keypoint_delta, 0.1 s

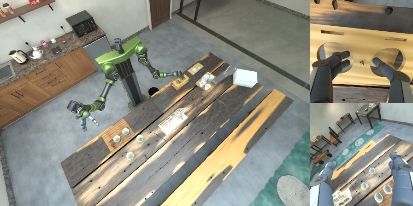R -606 1025 318, 36 51 -78, -91 37 -18, 126, tips 0 -75 146, 12 74 147, -12 74 147. L 320 1758 1318, 0 100 -1, 77 0 64, 53, tips 0 36 146, 12 -35 147, -12 -34 146. Base. Camera 1850, -6 89 46, 100 6 0

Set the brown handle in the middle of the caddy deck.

R500500500t500500500i500500500m500500500 L500495500494499496506499506t500496500i500505500m500504501
